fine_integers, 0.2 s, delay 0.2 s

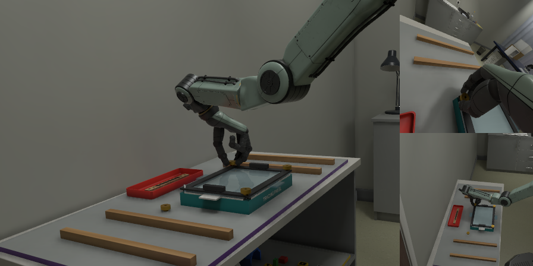R 493 -462 78, 0 0 -100, -88 -47 0, 16, tips 19 38 148, 30 74 150, 7 72 149, -13 52 68. Base. Camera 274 880 370, 23 -96 -15, -97 -22 -6
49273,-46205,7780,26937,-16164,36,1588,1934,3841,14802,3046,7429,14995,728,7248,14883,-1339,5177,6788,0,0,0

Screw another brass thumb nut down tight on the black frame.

49382,-46247,7916,27320,-15563,64,1803,1931,3725,14808,3047,7541,14997,728,7357,14891,-1338,5116,6813,7,1,2
